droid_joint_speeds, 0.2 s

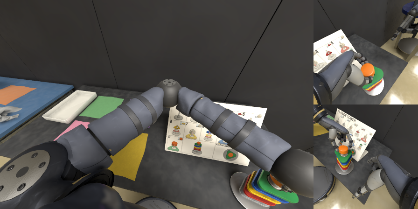R joints 79 96 -71 99 128 -76 -29, 398 -433 242, -20 28 -94, 80 59 0, 72, tips 15 -12 123, 16 106 124, 6 43 74, -10 40 66, -22 39 60. L joints 92 -9 -90 102 49 -80 118, 393 -251 204, -4 -42 -91, -100 10 0, 41, tips 16 -18 124, 23 -74 125, 6 -73 125, -10 -43 56, -22 -42 51. Torso joints 687. Base. Head 30 42. Camera 123 41 585, 64 37 -67, 50 -87 0

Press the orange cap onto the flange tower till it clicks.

[0.00, 0.00, 0.00, 0.00, 0.00, 0.00, 0.00, 0.25, 0.000, 0.000, 0.000, 0.000, 0.000, 0.000, 0.000, 0.000, 0.000, 0.000, 0.000, 0.000, 0.000, 0.000, 0.000, -0.01, -0.02, 0.00, -0.02, -0.01, 0.00, 0.00, 0.73, 0.000, 0.000, 0.000, 0.000, 0.000, 0.000, 0.000, 0.000, 0.000, 0.000, 0.000, 0.000, 0.000, 0.000, 0.000, 0.000, 0.000, 0.000, 0.00, 0.00, 0.00]
